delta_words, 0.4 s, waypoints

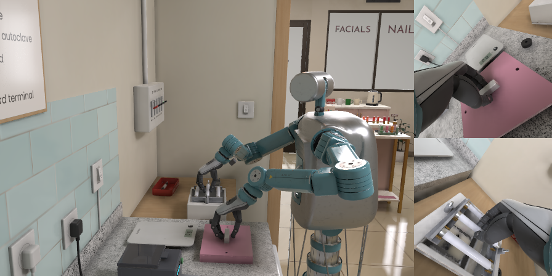R 6 541 1543, 1 100 2, -100 1 4, 10, tips 15 33 124, 21 57 126, 4 59 125. L 72 554 1147, 0 100 -1, 100 0 -7, 23, tips 15 -28 124, 21 -66 125, 4 -66 125. Base. Camera 1508, 0 20 98, 100 -1 0

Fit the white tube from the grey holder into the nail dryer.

R down 8 away 1 tipnear 4 close 10t502516495i499488495m500494497 L right 0 open 1t500500500i500500500m500500500 B500500500
